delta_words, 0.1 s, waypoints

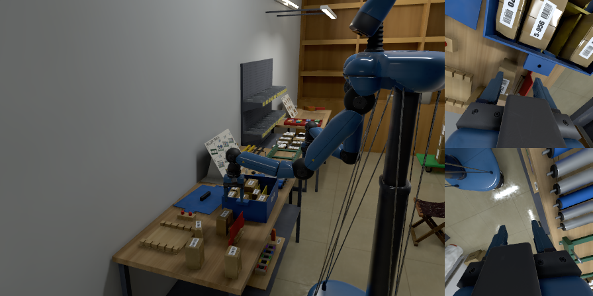R 527 706 1936, -1 100 1, -83 -1 56, 53. L 40 710 1440, 0 100 0, 98 0 -19, 65. Base. Camera 1700, -1 30 95, 100 2 0

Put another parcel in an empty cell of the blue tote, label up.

R left 1 away 1 tipaway 0 L away 1 B496550470
